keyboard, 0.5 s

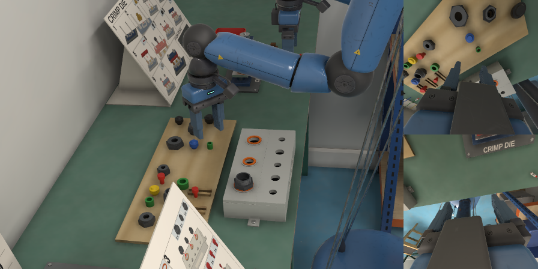R 174 727 1461, 0 100 0, 21 0 98, 94. L -50 776 1186, 0 100 -1, 84 0 54, 46. Base. Camera 857, -5 55 83, 100 8 0

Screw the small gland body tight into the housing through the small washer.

L> a33 f17 w80 q53 x1
